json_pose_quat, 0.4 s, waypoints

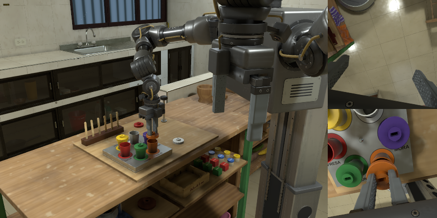R 340 -325 133, 0 0 -100, -86 -51 0, 21. L 381 423 490, 0 0 -100, 0 100 0, 110. Base. Camera 618 836 677, -26 -90 -35, -96 27 0
{"right": {"position": [0.340, -0.325, 0.133], "rotation": [0.002, -0.869, 0.496, 0.001], "gripper": 0.021}, "left": {"position": [0.381, 0.423, 0.490], "rotation": [0.000, 0.000, -1.000, 0.000], "gripper": 0.110}, "base": [0.000, 0.000, 0.000]}

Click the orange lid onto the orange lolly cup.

{"right": {"position": [0.341, -0.326, 0.120], "rotation": [0.002, -0.868, 0.496, 0.000], "gripper": 0.013}}
